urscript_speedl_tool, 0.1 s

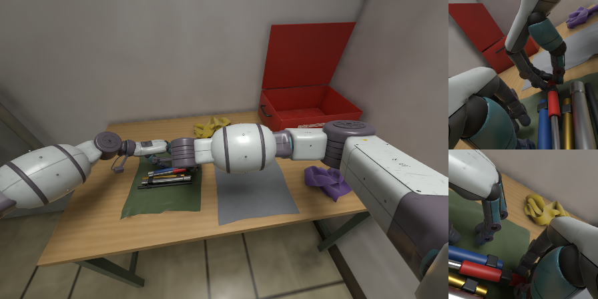R -127 583 477, 0 100 5, 6 -5 100, 6, tips 20 46 151, 29 76 155, 6 68 152. L -243 591 510, 29 94 17, -82 34 -47, 21, tips 21 -37 153, 30 -79 155, 6 -79 155. Base. Head -12 45. Camera 1421, 0 71 71, 100 0 0

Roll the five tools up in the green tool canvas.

speedl(in_tool([-0.003, -0.018, -0.006, 0.00, -0.03, 0.15]), a=5) # right
rq_move(255) # right
set_thumb([0.000, 0.000, 0.000]) # right
set_index([0.000, 0.000, 0.000]) # right
set_middle([0.000, 0.000, 0.000]) # right
speedl(in_tool([0.015, 0.003, -0.001, 0.00, 0.00, 0.00]), a=5) # left
rq_move(209) # left
set_thumb([0.000, 0.000, 0.000]) # left
set_index([0.000, 0.000, 0.000]) # left
set_middle([0.000, 0.000, 0.000]) # left
set_base([0.000, 0.000, 0.00])
set_head([0.00, 0.00])
